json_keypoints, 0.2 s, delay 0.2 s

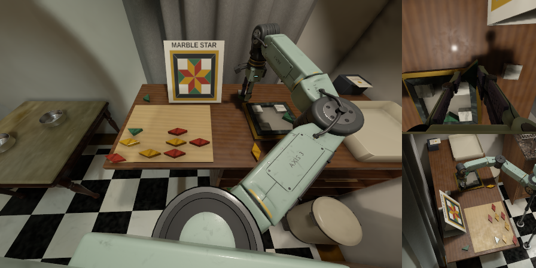R 813 -161 897, 0 0 -100, 100 5 0, 33. Base. Camera 231 7 1302, 61 6 -79, 10 -100 0
{"arm": {"points": [812.8, -161.2, 1016.7, 786.1, -162.5, 896.7, 839.5, -159.8, 896.7]}, "base": [0.0, 0.0, 0.000]}

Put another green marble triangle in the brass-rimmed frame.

{"arm": {"points": [808.7, -251.7, 1016.0, 798.8, -253.3, 896.0, 818.7, -251.2, 896.0]}}
